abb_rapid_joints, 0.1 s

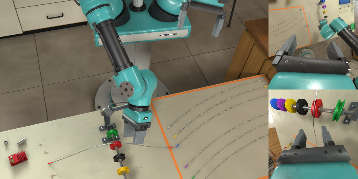R joints -7 48 79 114 -36 121, 772 -164 924, 55 -21 -81, -80 -39 -45, 48. L joints -32 21 93 -25 42 -152, 636 37 1259, 52 -29 -80, -28 -95 15, 94. Camera 1302 -288 1879, -60 13 -79, 17 98 3
T_ROB_R: MoveAbsJ [-6.5,48.5,79.4,114.0,-35.7,121.3], vmax, fine, tool0;
T_ROB_R: g_MoveTo 48.4;
T_ROB_L: MoveAbsJ [-32.1,20.8,93.3,-25.3,41.6,-151.8], vmax, fine, tool0;
T_ROB_L: g_MoveTo 94.0;

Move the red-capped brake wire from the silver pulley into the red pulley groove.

T_ROB_R: MoveAbsJ [-7.7,45.3,81.5,115.4,-37.0,120.4], vmax, fine, tool0;
T_ROB_R: g_MoveTo 57.8;
